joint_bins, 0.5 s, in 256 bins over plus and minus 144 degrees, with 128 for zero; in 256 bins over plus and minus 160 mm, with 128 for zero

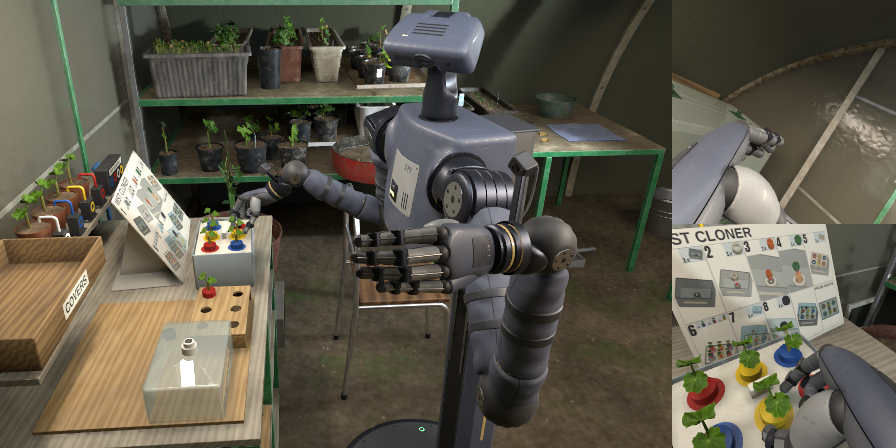R joints -17 21 30 129 23 -71 58, 431 -426 133, 48 32 -81, 55 -83 0, 24, tips 16 20 124, 15 74 126, 7 44 65, -10 42 57, -22 41 51. L joints 9 39 72 132 73 -79 61, 360 487 529, 86 -49 -13, -50 -79 -36, 96, tips 15 12 123, 21 -106 124, 4 -106 125, -13 -107 122, -28 -104 102. Torso joints 761. Base. Camera 564 1028 828, -25 -87 -43, -96 27 0

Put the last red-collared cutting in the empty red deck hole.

135 134 127 135 130 114 136 72 128 129 129 128 128 128 127 128 133 128 128 131 128 128 132 128 128 128 128 128 128 128 255 128 128 128 128 128 128 128 128 128 128 128 128 128 128 128 128 128 128 128
